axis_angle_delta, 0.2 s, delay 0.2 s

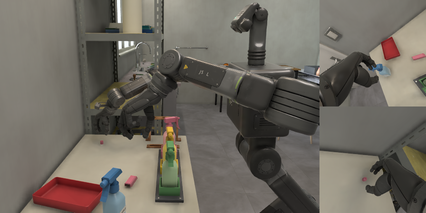R 688 -263 72, 0 2 -100, 79 -61 -1, 44, tips 15 17 124, 23 76 126, 6 76 125, -10 40 66, -21 39 60. L 430 329 291, 0 0 -100, -100 0 0, 27, tips 15 -26 125, 24 -68 126, 6 -68 125, -10 -41 66, -21 -39 59. Base. Camera 346 1039 564, 3 -96 -26, -100 -3 0

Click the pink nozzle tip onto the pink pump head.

right position: 0.5 -0.2 -1.0; rotation: -0.87 -0.17 -0.47 1.0; gripper: 4.5; thumb: 0.0 0.0 0.0; index: 0.0 0.0 0.0; middle: 0.0 0.0 0.0; ring: 0.0 0.0 0.0; little: 0.0 0.0 0.0
left position: -0.1 0.0 0.0; thumb: 0.0 0.1 0.0; index: 0.0 0.0 0.0; middle: 0.0 0.0 0.0; ring: 0.0 0.0 0.0; little: 0.0 0.0 0.0
base: 0.0 0.0 0.0
